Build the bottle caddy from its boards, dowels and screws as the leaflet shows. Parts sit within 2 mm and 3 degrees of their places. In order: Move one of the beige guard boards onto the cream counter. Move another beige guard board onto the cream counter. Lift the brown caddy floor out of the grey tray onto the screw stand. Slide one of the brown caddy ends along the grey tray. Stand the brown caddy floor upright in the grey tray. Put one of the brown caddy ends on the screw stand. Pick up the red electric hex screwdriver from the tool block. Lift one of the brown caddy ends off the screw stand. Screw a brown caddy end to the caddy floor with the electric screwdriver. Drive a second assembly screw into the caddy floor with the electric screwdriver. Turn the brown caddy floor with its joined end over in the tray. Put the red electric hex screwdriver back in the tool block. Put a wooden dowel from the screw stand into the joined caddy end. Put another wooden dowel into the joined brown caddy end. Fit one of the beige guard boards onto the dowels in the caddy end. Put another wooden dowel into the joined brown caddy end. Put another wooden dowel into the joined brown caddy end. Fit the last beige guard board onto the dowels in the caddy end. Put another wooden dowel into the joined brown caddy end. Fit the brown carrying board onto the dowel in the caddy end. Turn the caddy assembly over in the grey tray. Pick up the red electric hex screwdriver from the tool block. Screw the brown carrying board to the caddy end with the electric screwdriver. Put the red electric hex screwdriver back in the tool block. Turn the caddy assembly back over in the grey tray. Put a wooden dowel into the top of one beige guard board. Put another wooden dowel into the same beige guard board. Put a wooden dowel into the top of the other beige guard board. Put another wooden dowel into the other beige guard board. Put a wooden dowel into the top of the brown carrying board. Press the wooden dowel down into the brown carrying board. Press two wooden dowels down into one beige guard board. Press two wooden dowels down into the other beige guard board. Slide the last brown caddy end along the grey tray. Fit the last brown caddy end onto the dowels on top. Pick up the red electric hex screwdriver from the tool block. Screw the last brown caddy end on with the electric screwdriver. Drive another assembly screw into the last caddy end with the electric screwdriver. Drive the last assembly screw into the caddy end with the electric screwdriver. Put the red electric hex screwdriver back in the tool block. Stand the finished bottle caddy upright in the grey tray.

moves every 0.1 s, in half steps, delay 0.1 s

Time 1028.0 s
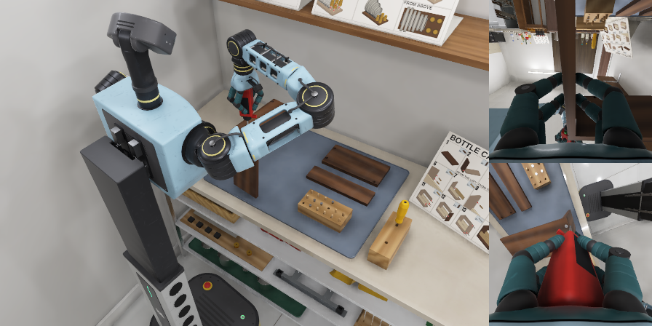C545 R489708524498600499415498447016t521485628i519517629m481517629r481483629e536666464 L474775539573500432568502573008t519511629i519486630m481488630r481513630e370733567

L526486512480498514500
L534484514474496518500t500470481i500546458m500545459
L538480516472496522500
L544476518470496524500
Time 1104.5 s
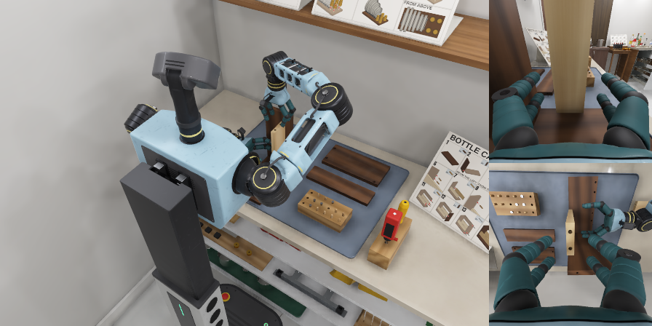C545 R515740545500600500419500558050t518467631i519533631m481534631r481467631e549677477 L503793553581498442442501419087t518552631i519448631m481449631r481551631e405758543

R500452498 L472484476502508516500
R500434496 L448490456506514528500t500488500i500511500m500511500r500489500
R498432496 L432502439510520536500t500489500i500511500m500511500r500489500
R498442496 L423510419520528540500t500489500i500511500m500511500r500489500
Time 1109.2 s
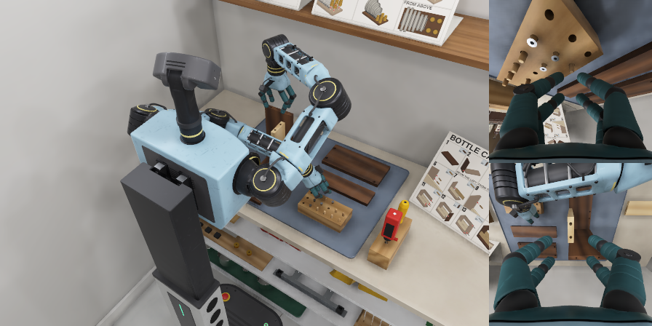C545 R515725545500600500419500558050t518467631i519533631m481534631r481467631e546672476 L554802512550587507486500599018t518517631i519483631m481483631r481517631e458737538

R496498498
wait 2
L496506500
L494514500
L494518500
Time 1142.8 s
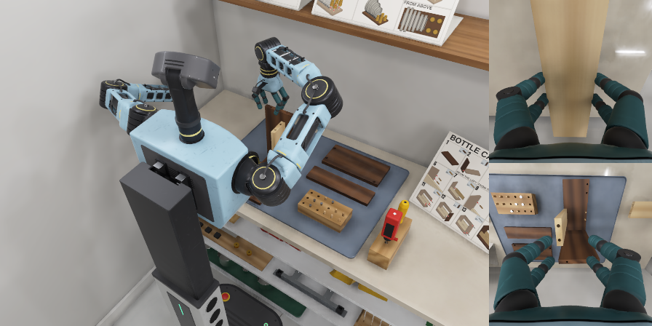C545 R508730551500600499419501559050t518467631i519533631m481534631r481467631e542674481 L418805606500600501440501420062t518538630i519460631m481460631r481539631e370713557

R484514506
R492506500
R498502498502502500500 L502496496
hold
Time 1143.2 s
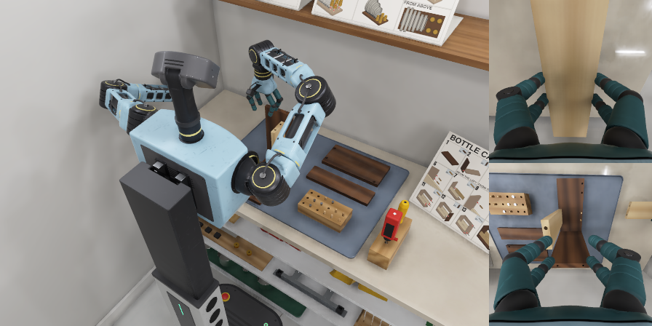C545 R504734553500600499419500558050t518467631i519533631m481534631r481467631e539676485 L418805606500600501440501420062t518538630i519460631m481460631r481539631e370713557

hold
hold
hold
R502498494
R504498492
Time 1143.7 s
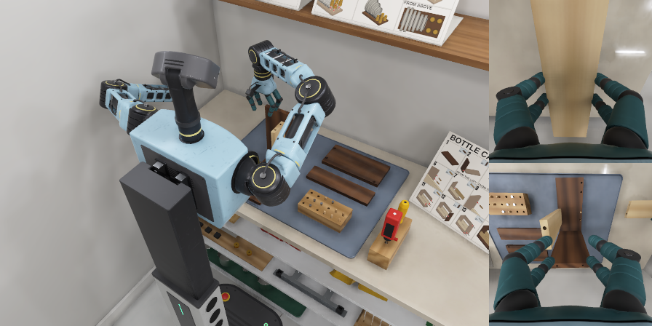C545 R504734553500600500419500559050t518467631i519533631m481534631r481467631e539676485 L418805606500600501440501420062t518538630i519460631m481460631r481539631e370713557

hold
R504498494
hold
hold
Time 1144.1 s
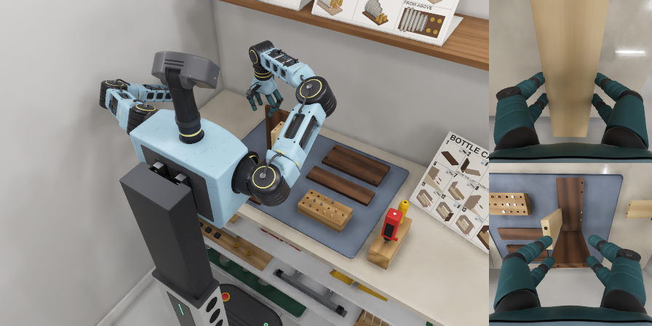C545 R504734553500600500419500559050t518467631i519533631m481534631r481467631e539676484 L418805606500600501440501420062t518538630i519460631m481460631r481539631e370713557

hold
L508498510508496496500
L518500524516492490500
L528502538524488484500
L534502548530488480500e508502506
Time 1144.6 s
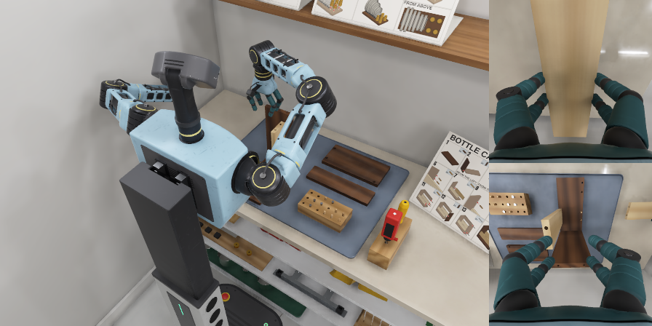C545 R504734553500600500419500559050t518467631i519533631m481534631r481467631e539676484 L419805608502600504442505419062t518538630i519460631m481460631r481539631e370713558

L544500554536486474500
L552496558540486470500
L562490556542488464500
L568484551540490458500
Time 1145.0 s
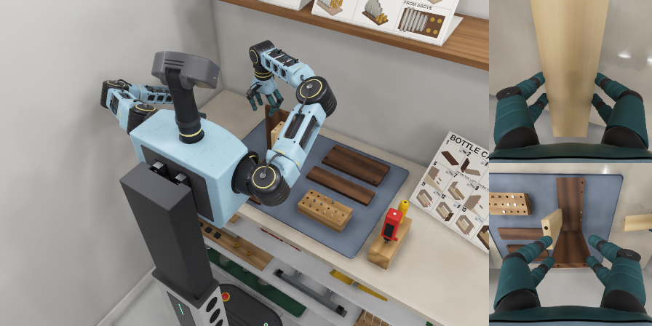C545 R505734553500600500419500559050t518467631i519533631m481534631r481467631e539676484 L426806618514596523451527417062t518538630i519460631m481460631r481539631e371714558

L574478539536494452500
L578472529532498450500
L582468513526504446500
L584464499520508444500
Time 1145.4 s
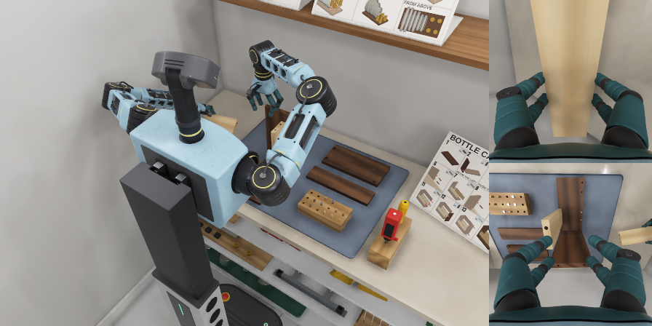C545 R505734553500600500419500559050t518467631i519533631m481534631r481467631e539676484 L439803627535583544465555424062t518538630i519460631m481460631r481539631e372716558

L584462483514514444500
L582460469508518444500
L580462455504522446500
L574462443498526448500
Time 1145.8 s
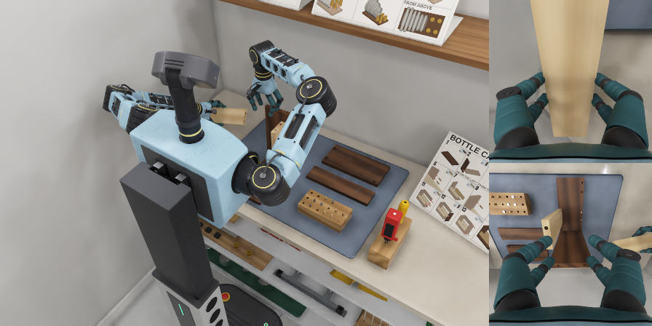C545 R504734553500600500419500559050t518467631i519533631m481534631r481467631e539676484 L452798627559565548479569431062t518538630i519460631m481460631r481539631e372718558

L567464428492530450500
L561466418486534452500
L555470410480536456500
L549470406476538460500
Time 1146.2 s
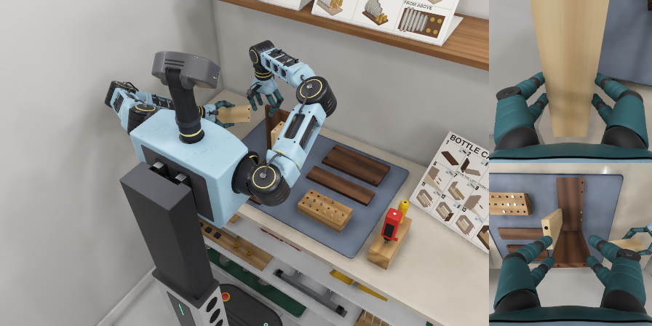C545 R505734553500600500419500559050t518467631i519533631m481534631r481467631e539676484 L466791616584542534491572431062t518538630i519460631m481460631r481539631e375717560

L545472402474540466500
L543472402470542468500
L543474404466542472500
L543476408462540476500
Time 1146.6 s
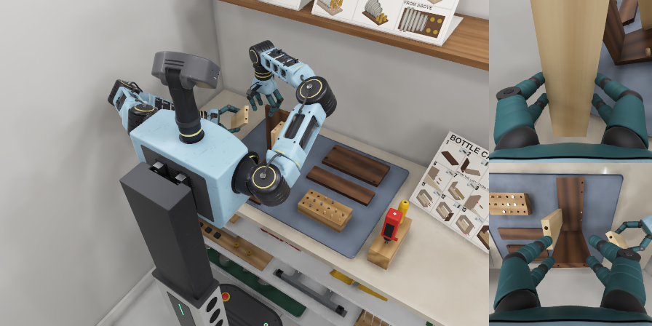C545 R504734553500600500419500559050t518467631i519533631m481534631r481467631e539676484 L474786600596526509490563423062t518538630i519460631m481460631r481539631e378717562

L545476412460540482500
L547476416458538486500
L545478422456538492500
L545480426456538496500
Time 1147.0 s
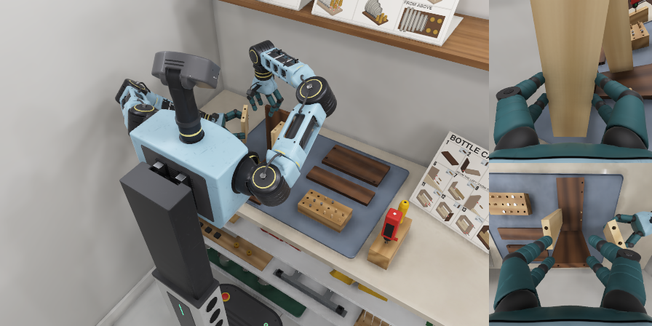C545 R505734553500600500419500559050t518467631i519533631m481534631r481467631e539676484 L482782585598513482478546414062t518538630i519460631m481460631r481539631e385719564

L539484428456536500500
L535488430458536504500
L528492436462532508500
L522496444466530510500
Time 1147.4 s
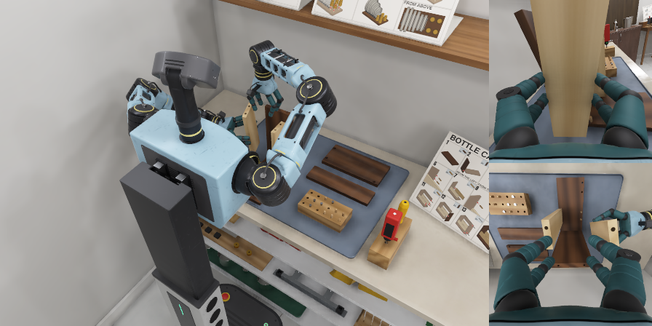C545 R505734553500600500419500559050t518467631i519533631m481534631r481467631e539676484 L489780572591504460460523411062t518538630i519460631m481460631r481539631e394721567

L518498454472524510500
L514502462478520510500
L508510474486514506500
L504518482492508504500
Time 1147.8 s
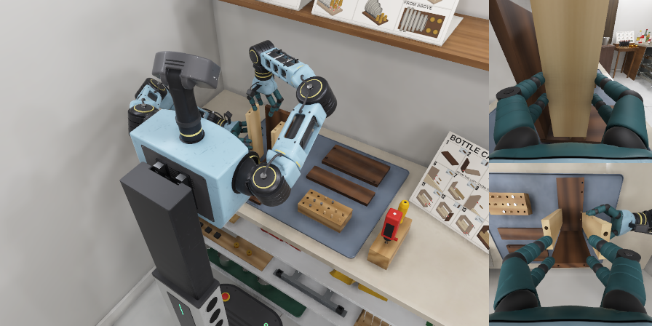C545 R505734553500600500419500559050t518467631i519533631m481534631r481467631e539676484 L492779564584501445445504416062t518538630i519460631m481460631r481539631e401722568

L502516490
hold
hold
hold
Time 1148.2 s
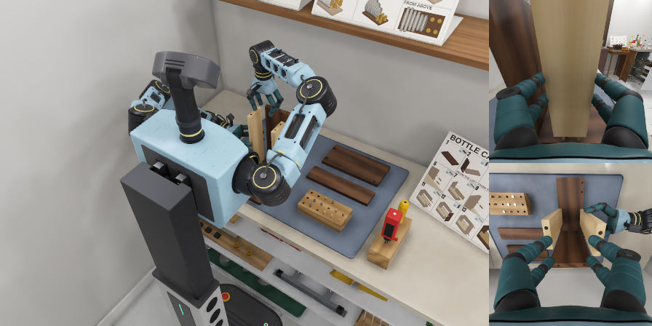C545 R505734553500600500419500559050t518467631i519533631m481534631r481467631e539676484 L492782562582500442442500418062t518538630i519460631m481460631r481539631e404724567

R482508508 L500500494
R464520520e464512526 L500504494502500500500
R450532530500498500500e450520536 L500506494
R446542532e448526536 L498508496
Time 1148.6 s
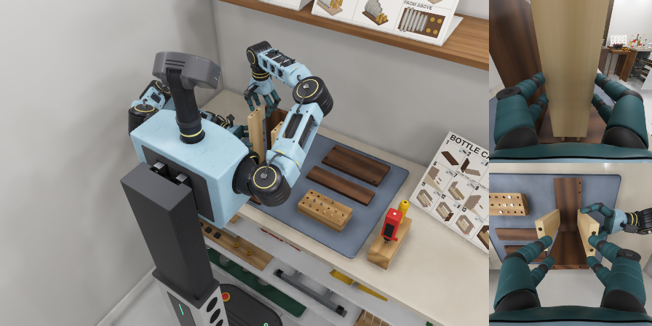C545 R501736555500600500419500559050t518467631i519533631m481534631r481467631e537677486 L492783562582500442442500418062t518538630i519460631m481460631r481539631e404724567

R456554526e458532532 L498508496
R470566516 L500508496
R488576506 L502508494
R496580500 L502508496
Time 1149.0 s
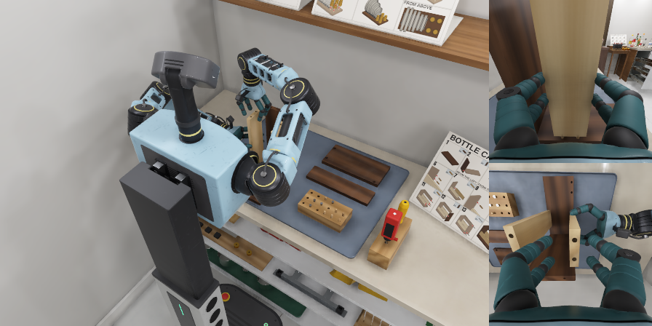C545 R494746560500600499419501558050t518467631i519533631m481534631r481467631e529682492 L492784561582500442442501418062t518538630i519460631m481460631r481539631e405725567

R500578498
R500574498
R500562498e498528506
R500548498e496518504
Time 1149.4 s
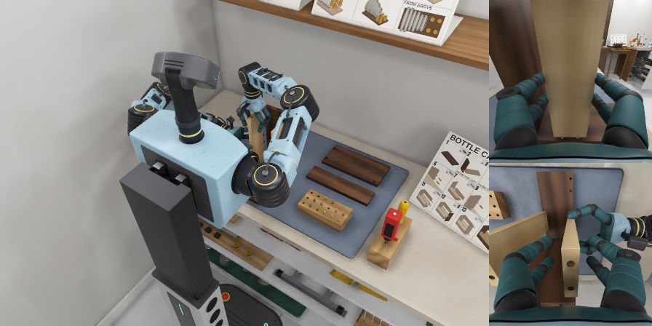C545 R493759560500600499419501558050t518467631i519533631m481534631r481467631e529689494 L492785561582500442442501418062t519538630i519460631m481460631r481539631e405726567

R502530496
L500504496
hold
hold
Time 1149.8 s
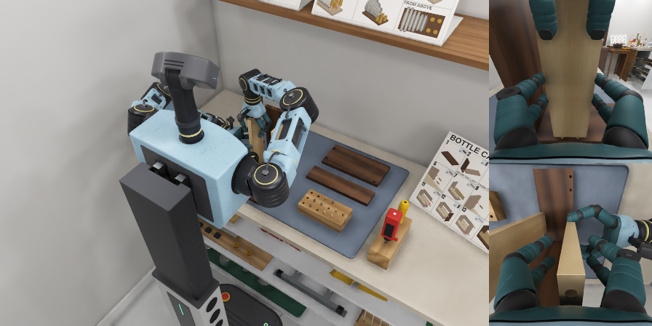C545 R494764560500600500419500558050t518467631i519533631m481534631r481467631e529691494 L492785561582500442442501418062t519538630i519460631m481460631r481539631e405726567

hold
hold
hold
R500498500
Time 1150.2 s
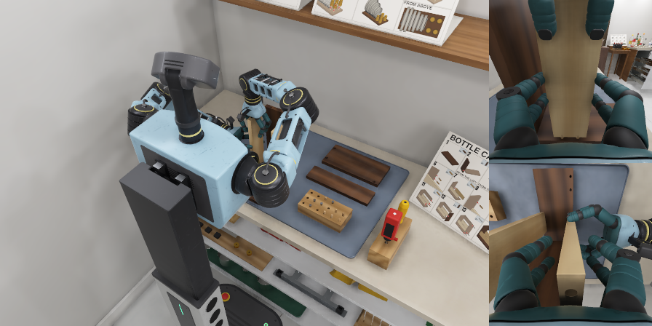C545 R494764560500600500419500558050t518467631i519533631m481534631r481467631e529691494 L492785561582500442442501418062t519538630i519460631m481460631r481539631e405726567

hold
hold
hold
hold
R502504498
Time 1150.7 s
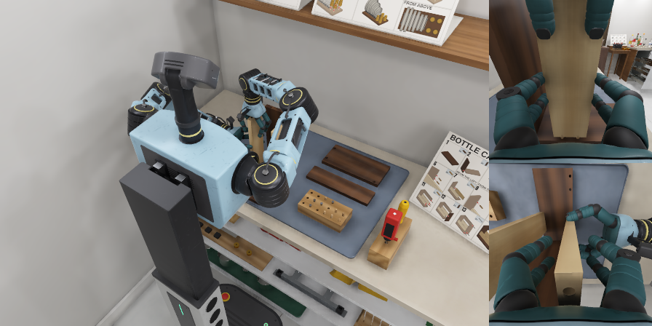C545 R493764560500600500419500558050t518467631i519533631m481534631r481467631e528691495 L492785561582500442442501418062t519538630i519460631m481460631r481539631e405726567

R502510498
R502514498
R502514496
R500514496 L500508498
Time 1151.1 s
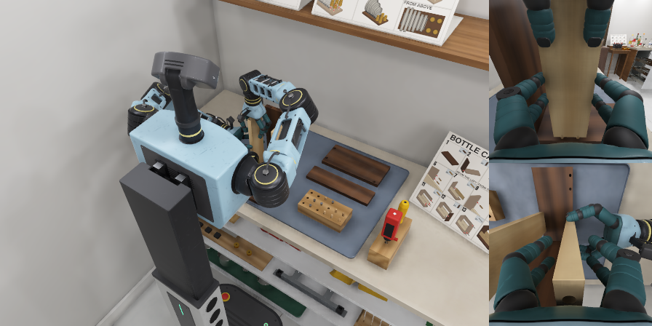C545 R494766561500600500419500558050t518467631i519533631m481534631r481467631e528692495 L492785561582500442442501418062t519538630i519460631m481460631r481539631e405726567

R500516496 L500512498
R500516498 L500514498
R502516498 L500518498
R502518498 L500518498
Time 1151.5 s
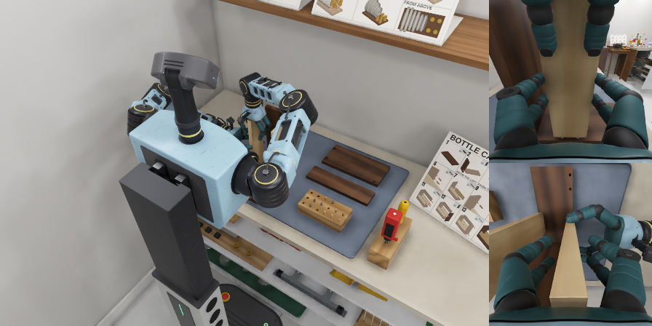C545 R493768560500600500419500558050t518467631i519533631m481534631r481467631e528693495 L492785561582500442442501418062t519538630i519460631m481460631r481539631e406727567

R502520498 L500520498
R502522500 L500522498
R502526500 L500524498
R502528500 L500526498
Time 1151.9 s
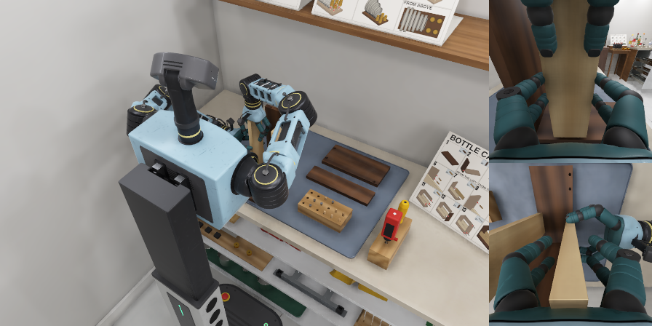C545 R493769560500600500419500559050t518467631i519533631m481534631r481467631e528694495 L492787561582500442442501418062t519538630i519459631m481460631r481539631e407728566

R504530498 L500526498
R504534498 L500528498
R504536500 L500530498
R502540500 L500532500
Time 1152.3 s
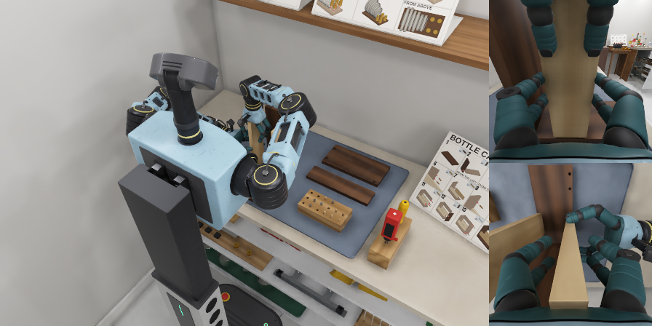C545 R493771560500600500419500559050t518467631i519533631m481534631r481467631e528696495 L492788561582499442442501418062t519538630i519459631m481460631r481538631e408729566

R504542500 L500532500
R504540500 L500534500
L500534500
L500534500
